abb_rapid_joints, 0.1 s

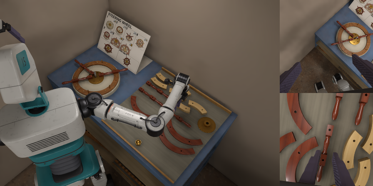R joints 93 138 -87 89 -92 95 -78, 15 -702 104, 1 1 -100, 47 -88 0, 30. L joints 142 19 -84 67 -55 105 -130, 417 51 530, 27 -25 -93, -23 -95 19, 128. Torso joints 365. Base. Camera -639 -185 1311, 55 -24 -80, -39 -92 0
T_ROB_R: MoveAbsJ [93.4,137.9,-87.2,88.6,-92.1,95.1,-77.6], vmax, fine, tool0;
T_ROB_R: g_MoveTo 30.2;
T_ROB_L: MoveAbsJ [141.6,19.1,-84.3,67.1,-55.1,105.3,-130.5], vmax, fine, tool0;
T_ROB_L: g_MoveTo 128.0;
Set_torso [364.7];
Set_base [0.0,0.0,0.0];

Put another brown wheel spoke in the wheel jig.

T_ROB_R: MoveAbsJ [94.0,139.1,-90.1,85.2,-93.1,92.3,-79.1], vmax, fine, tool0;
